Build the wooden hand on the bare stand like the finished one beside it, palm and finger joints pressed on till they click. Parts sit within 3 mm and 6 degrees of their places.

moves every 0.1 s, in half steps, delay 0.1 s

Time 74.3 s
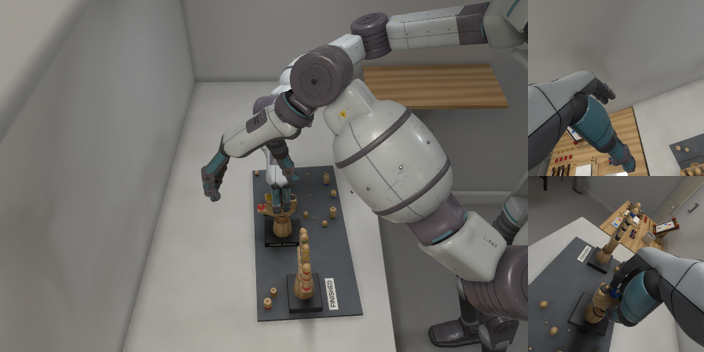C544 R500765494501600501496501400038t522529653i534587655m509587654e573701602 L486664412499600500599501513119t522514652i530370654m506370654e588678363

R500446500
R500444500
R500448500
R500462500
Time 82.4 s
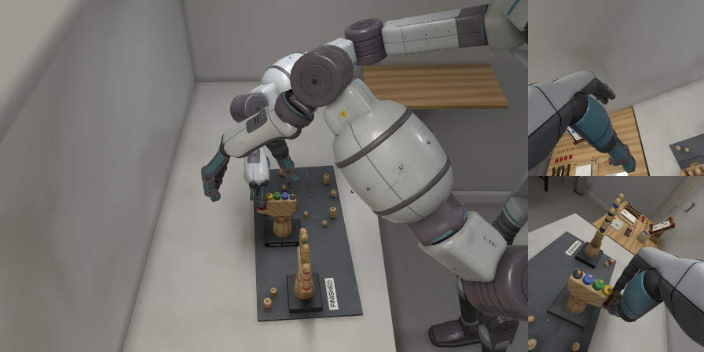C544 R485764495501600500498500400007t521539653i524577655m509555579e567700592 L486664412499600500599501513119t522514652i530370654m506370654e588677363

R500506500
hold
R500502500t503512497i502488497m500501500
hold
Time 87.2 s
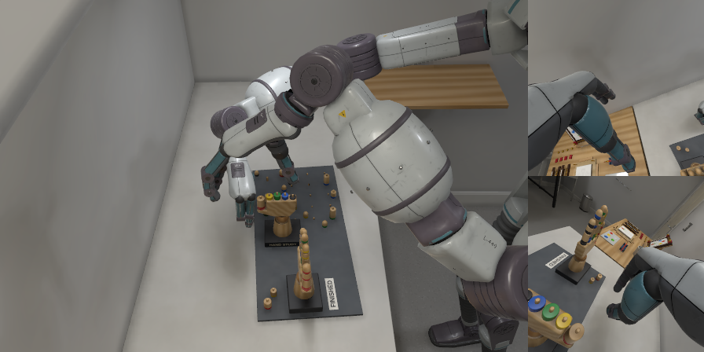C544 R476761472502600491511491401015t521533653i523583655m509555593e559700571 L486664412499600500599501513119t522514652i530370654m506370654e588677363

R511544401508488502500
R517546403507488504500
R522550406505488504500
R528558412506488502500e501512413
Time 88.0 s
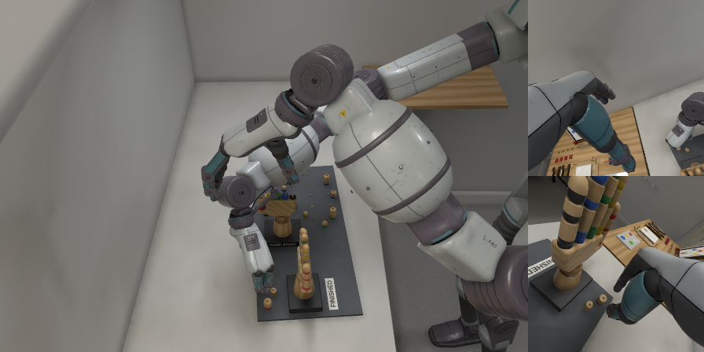C544 R486783437501600499529499404015t521533653i523583655m509555593e557705531 L486664412499600500599501513119t522514652i530370654m506370654e588677363

R505532497501498502500
R502512501
hold
hold
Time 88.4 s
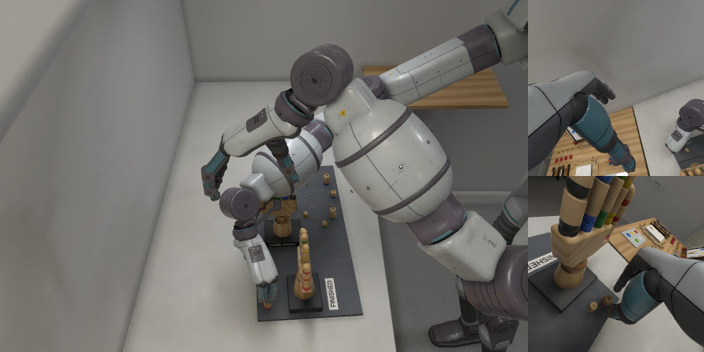C544 R487789436500600500530500405015t521533653i523583655m509555593e559708527 L486664412499600500599501513119t522514652i530370654m506370654e588677363

hold
hold
R502510492t501497500i500503500
R505520485t501499500i500501500
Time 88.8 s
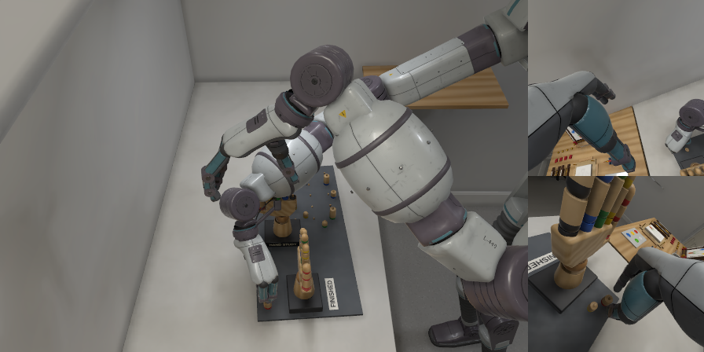C544 R487790435500600500530500405016t521533653i523583655m509555593e559708526 L486664412499600500599501513119t522514652i530370654m506370654e588677363

R506528485
R502528494t500503500i500498500
R498530499t500503499i500497499
R499530502t500507499i501493499m500500498
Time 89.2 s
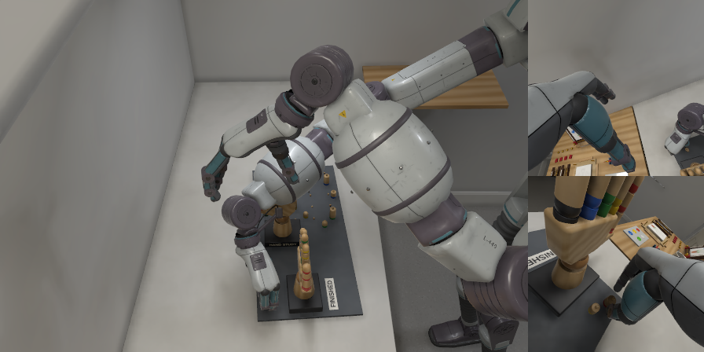C544 R487796433500600500530500405014t522534653i523583655m509555593e560710521 L486664412499600500599501513119t522514652i530370654m506370654e588678363

R502522501t500503500i500497500m499500500
R499512502t500503501i500498501m500500501
Rt500502501i500497501
R501502498t500504500i501495500
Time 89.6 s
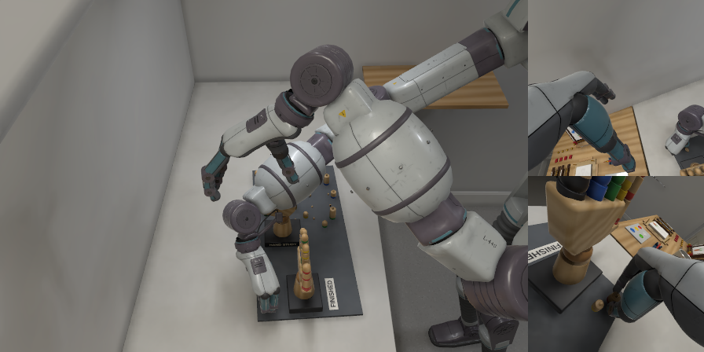C544 R487799434500600500530500405009t522538653i523579655m509555593e561711519 L486664412499600500599501513119t522514652i530370654m506370654e588678363

Rt500506500i501494500
Rt500507498i501494498m500500499
R500498500t501513496i501489496m500499496
R501484504t502516495i502485495
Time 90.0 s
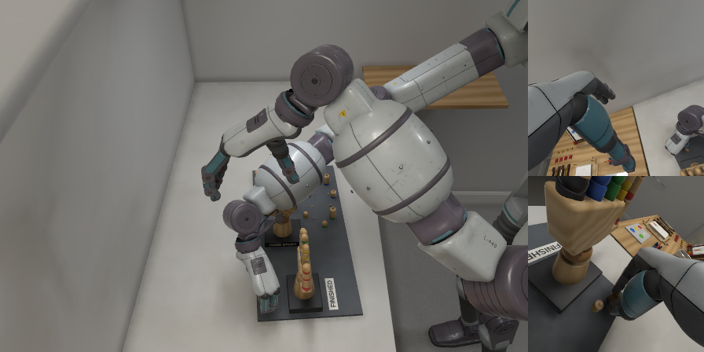C544 R487799433500600500530500405006t521539654i524577655m509555592e561711519 L486664412499600500599501513119t522514652i530370654m506370654e588678363

R499462510500502500500t502514496i502486496m500500496
R496446534500506500500t502513496i502487496m500500496e483486578
R497442558498510499500m500500496e483484606
R497438579498512499500t502512496i502488496m500500496
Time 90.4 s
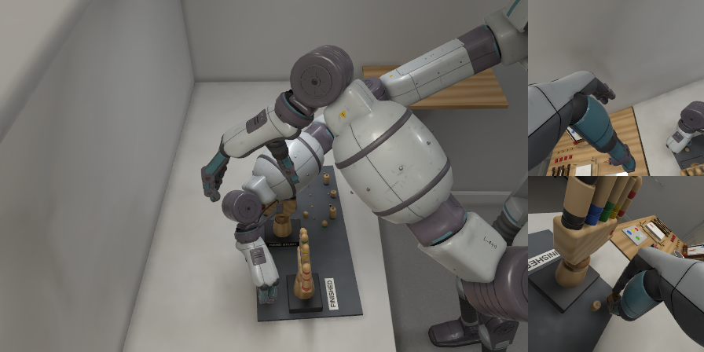C544 R487791438500600501528501404005t521540653i524576655m509554587e559710528 L486664412499600500599501513119t522514652i530370654m506370654e588677363

R498432583499512498500m500500496
R496428584499512498500m500500496
R496428584499514498500t502512497m500500496
R498430585501514498500m500501497e505470602
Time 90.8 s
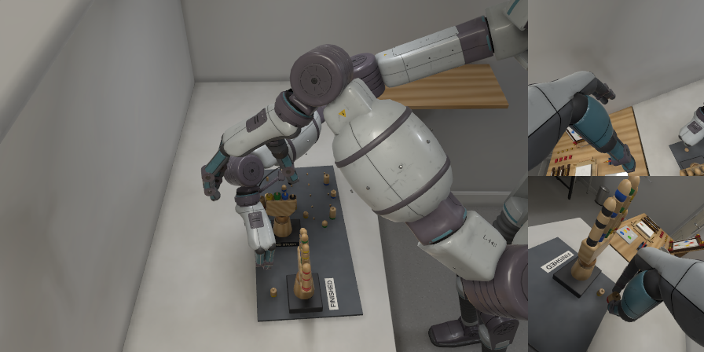C544 R486776455500600500519500402005t521540653i524576655m509554582e558706552 L486664412499600500599501513119t522514652i530370654m506370654e588678363

R498432585501514498500m500501498e507466596
R495432586498512499500e511466589
R497434587499512498500
R496436589501512498500
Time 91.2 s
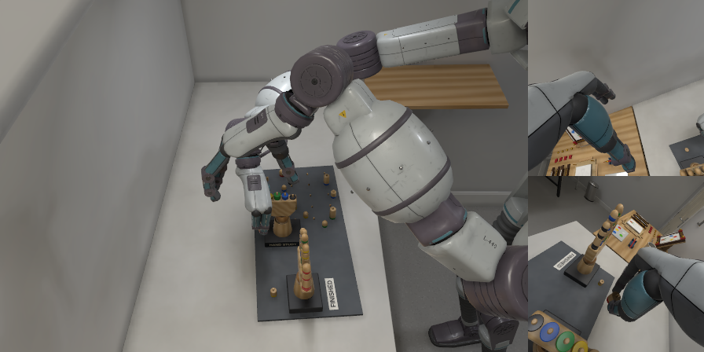C544 R486762473500600500509500400006t521540653i524576655m509555579e559700573 L486664412499600500599501513119t522514652i530370654m506370654e588678363

R496442589501514498500
R496456584500512500500
R497472572500510500500e521482556
R499502546e513492533
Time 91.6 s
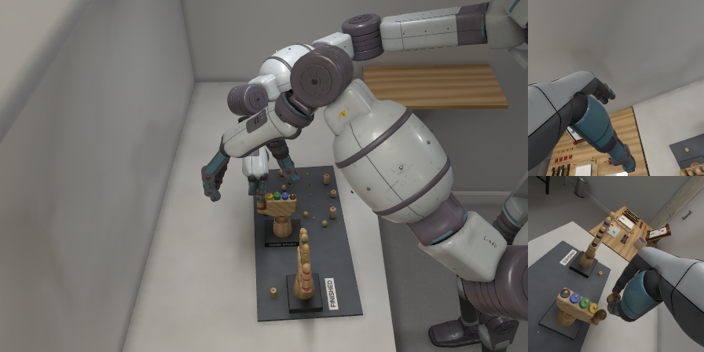C544 R485751492500600500499500400006t521540653i524576655m509555579e565694592 L486664412499600500599501513119t522514652i530370654m506370654e589677363

R498520520501502498500
R499524504
hold
R499498498
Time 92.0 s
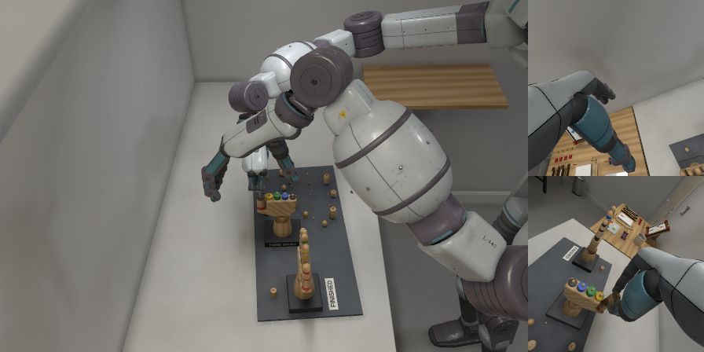C544 R484754495500600500498500400006t521540653i524576655m509555579e566695594 L486664412499600500599501513119t522514652i530370654m506370654e588678363

hold
hold
hold
R500502500
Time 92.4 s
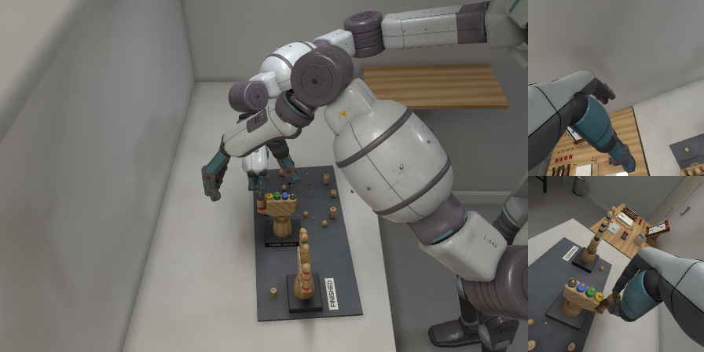C544 R485754495500600500498500400006t521540653i524576655m509555579e565695594 L486664412499600500599501513119t522514652i530370654m506370654e588678363

R501506502
R503506503
R501506502
R500506500
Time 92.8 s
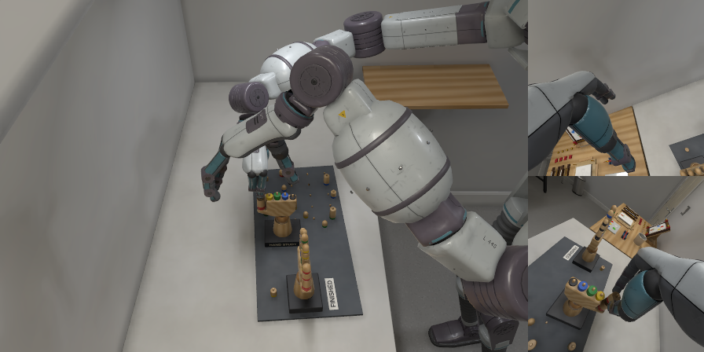C544 R485755495500600500498500400006t521540653i524576655m509555579e566695594 L486664412499600500599501513119t522514652i530370654m506370654e588678363

R500508500t503512497i501489497m500501499
R500506500
R500506500
R500508500
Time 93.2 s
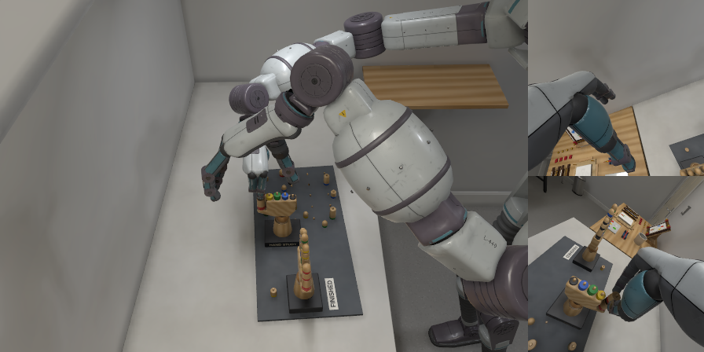C544 R485756495500600500498500400006t522540653i524576655m509556578e566695594 L486664412499600500599501513119t522514652i530370654m506370654e588677363

R500508500
R500506500
hold
hold
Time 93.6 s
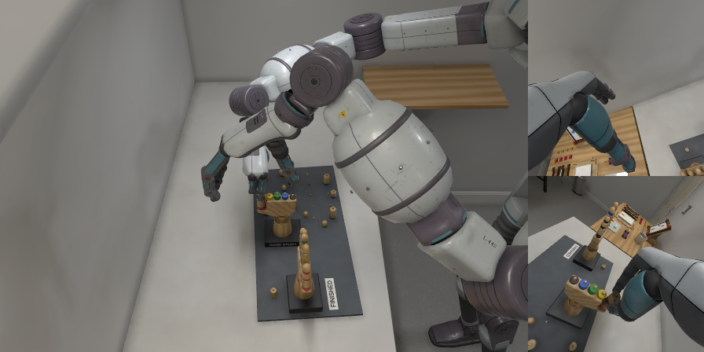C544 R485757495500600500498500400006t522540653i524577655m509556578e566696594 L486664412499600500599501513119t522514652i530370654m506370654e588678363

hold
Rt501506499i501494499
Rt499500500i500499500
Rt500499500i500501500
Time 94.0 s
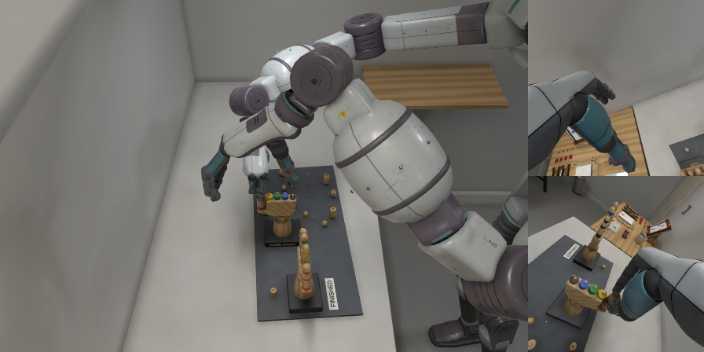C544 R485757495500600500498500400007t522540653i523577655m509556578e566696594 L486664412499600500599501513119t522514652i530370654m506370654e588677363

hold
Rt501499500i500501500
hold
Rt500496500i499504500
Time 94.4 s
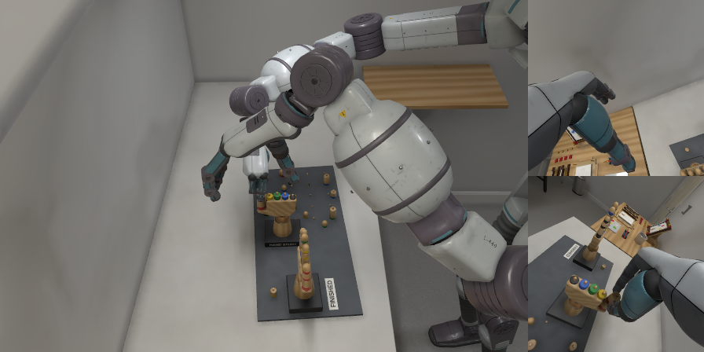C544 R485757495500600500498500400009t522538653i523579655m509556578e566696594 L486664412499600500599501513119t522514652i530370654m506370654e588678363

Ri499504499
Ri500502500m500500502
Rm500498508
Rm500498509
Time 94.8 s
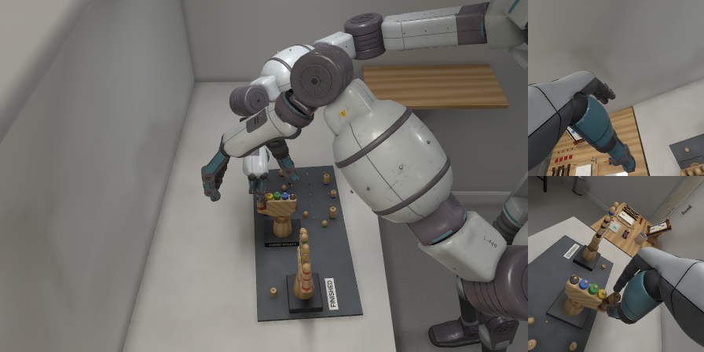C544 R485757495500600500498500400014t521535653i523582655m509556580e566696594 L486664412499600500599501513119t522514652i530370654m506370654e588678363

R500502500m500499508
Rm499501505
R500500500m500500503
R499486502m500500503
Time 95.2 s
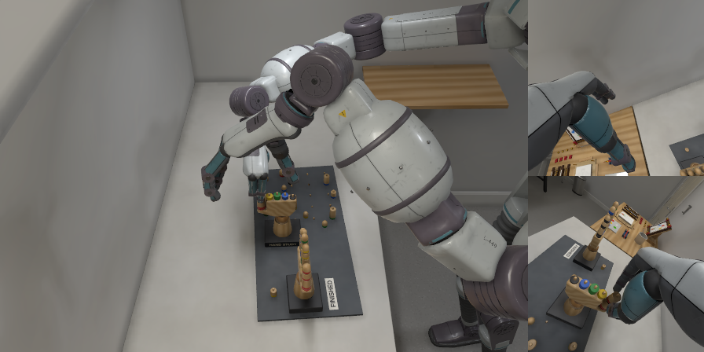C544 R485757495500600500498500400013t522535653i523582655m509555589e566696594 L486664412499600500599501513119t522514652i530370654m506370654e588678363

R501462504498500501500
R500454513491500502500m500500502
R501468525484500499500
R500490534482500499500
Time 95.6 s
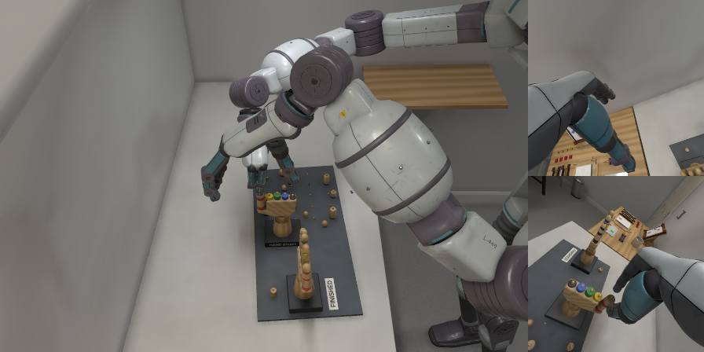C544 R485750497500600496498496400013t522535653i523582655m509554592e567695596 L486664412499600500599501513119t522514652i530370654m506370654e588677363

R497504530483500501500
R497510518487500500500e514512517
R498512508
R500512500
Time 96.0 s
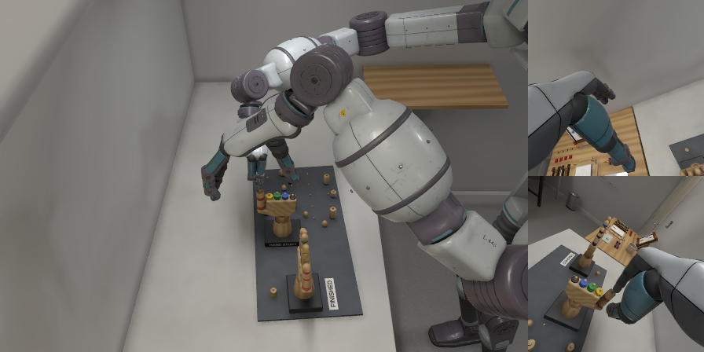C544 R485751502500599486498486401013t522535653i523582655m509554592e571698601 L486664412499600500599501513119t522514652i530370654m506370654e588678363

R501512496i500500499
R502518501
R501522502
R499522502
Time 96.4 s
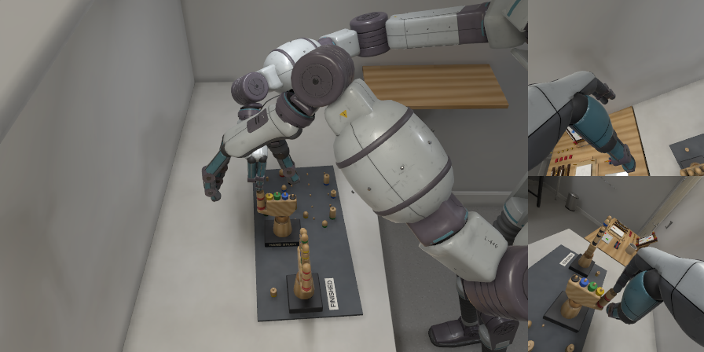C544 R485753501500599485498485401013t522535653i523582654m509554593e571699601 L487664412499600500599501513119t522514652i530370654m506370654e588678363

hold
Ri500500501
hold
hold
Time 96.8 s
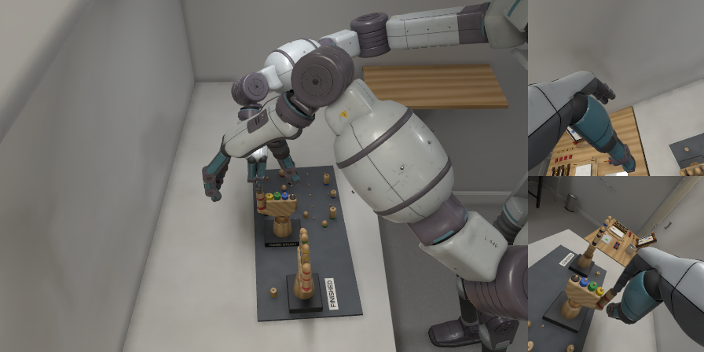C544 R485753501500599484498484401013t522535653i523582654m509554593e571700601 L486664412499600500599501513119t522514652i530370654m506370654e588678363

R499502502
R500486506
R502484521504500499500
R504492541506500500500
R511518562506502500500i500499500e519490533
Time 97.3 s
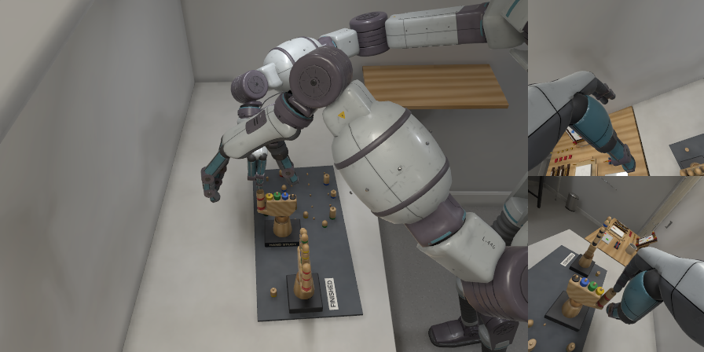C544 R485751504500599486498486401014t522535653i523583655m509554593e572698604 L486664412499600500599501513119t522514652i530370654m506370654e588678363

R513544575508502500500
R511562576508502500500
R509572569509500498500
R506580562509500498500
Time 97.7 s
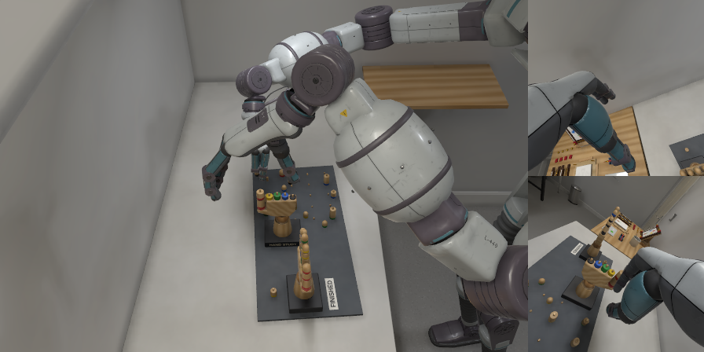C544 R487758517500600491497491400013t522535653i523582655m509554593e577698609 L486663412499600500599501513119t522514652i530370654m506370654e588678363

R507584554509502498500e517516511
R506586543508502500500e511518503
R505586533508500500500e508522494
R505578518508500500500e503524489
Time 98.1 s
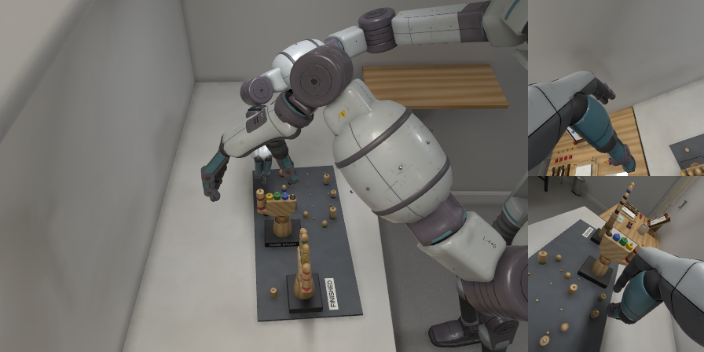C544 R488777530500600497496497400013t522535653i523582655m509554593e581704611 L486663412499600500599501513119t522514652i530370654m506370654e588677363

R502560507e500520487
R500530500
R500510500
hold
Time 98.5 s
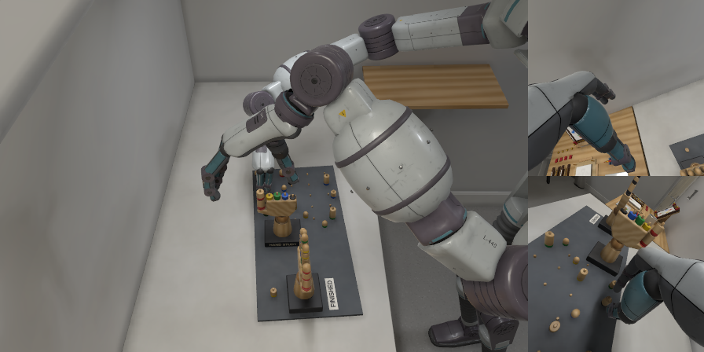C544 R488787532500600500496500400013t522535653i523582655m509554593e581706609 L486664412499600500599501513119t522514652i530370654m506370654e588677363

hold
R500510494t500499500i500501500
R500522487t500499500i500500499
R500532487t499500500
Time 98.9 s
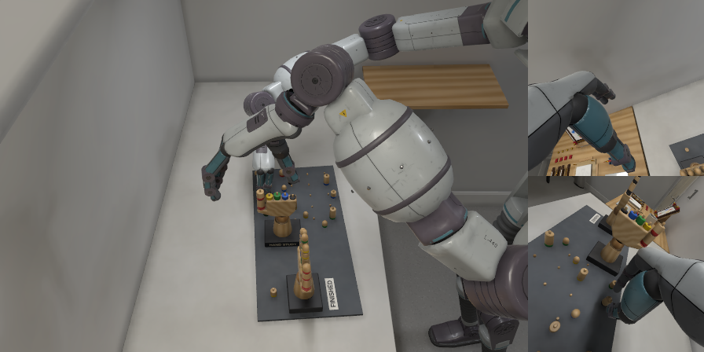C544 R489788531500600500496500400014t521534653i523582655m509554593e581707609 L486664412499600500599501513119t522514652i530370654m506370654e588677363

R500532494t500502500i500498500
R500532500t500503499
R499530502t501507498i501494499m500500498
R500522500t500503500i500499500m500500501
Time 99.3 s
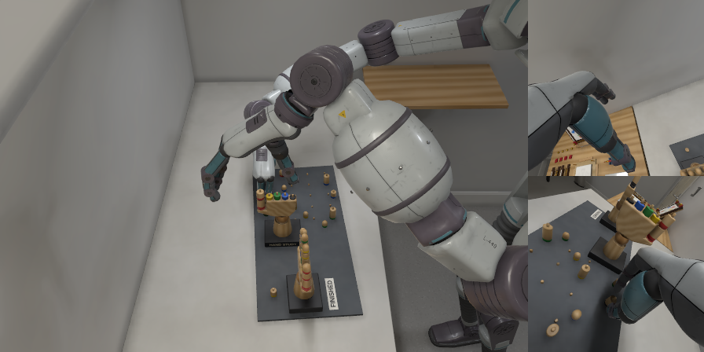C544 R489795530500600500496500400012t521535653i523581655m509554593e580710606 L486664412499600500599501513119t522514652i530370654m506370654e588677363

R500514500t500502501i500497501m500500501
Ri500498501
Rt500503500i501495500
Rt500505500i501493500
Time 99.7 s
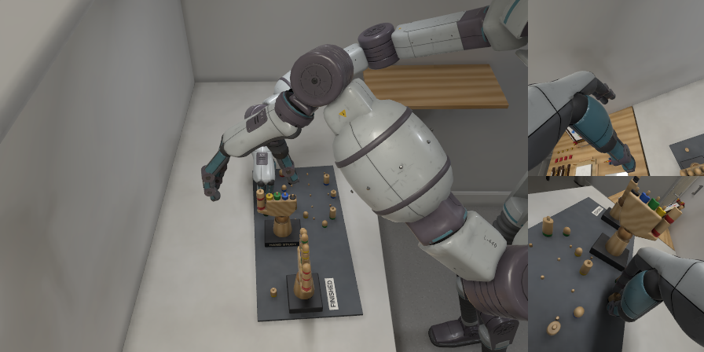C544 R489798530500600500496500400006t522539653i523577655m509554593e581712605 L486664412499600500599501513119t522514652i530370654m506370654e588677363

Rt500501500i500498500
R500496500t501506498i501493497m500500499
R501474498t501512496i502488495m500499496
R501446496t501514495i502487495e497472518
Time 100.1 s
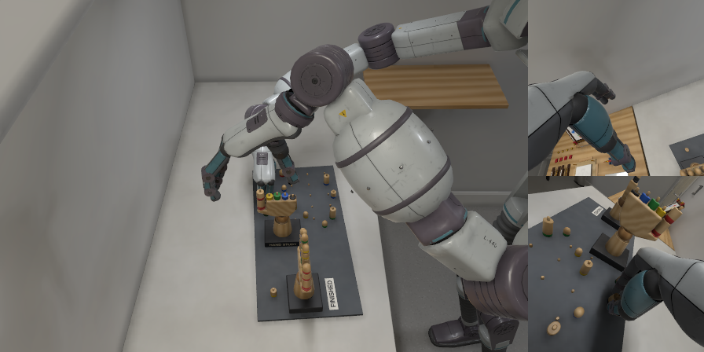C544 R489798530500600500496500400004t522540654i524574655m509554593e581712605 L486664412499600500599501513119t522514652i530370654m506370654e588677363

R505420489t501513496i502488496m500500496e497460524
R512408481m500500496e497460524
R518406468t502512497i502489497m500500496e498464522
R521408458t502511497m500500496e495466517
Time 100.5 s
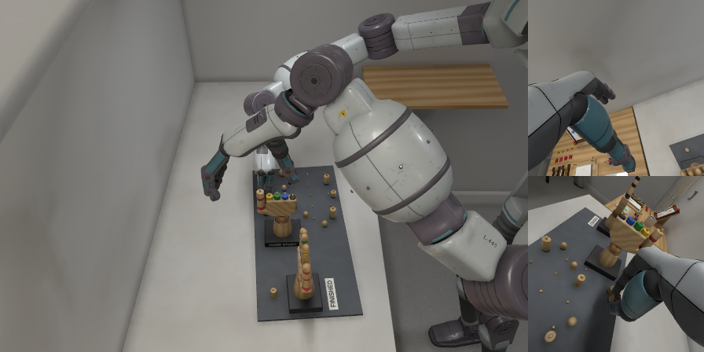C544 R490783528500600500496500400002t521541653i524574655m509554587e580705610 L486664412499600500599501513119t522514652i530370654m506370654e589677363

R526414449501498498500m500500496e493468510
R528418442m500500496e491470503
R532424436498498499500e490474499
R535430433m500501497
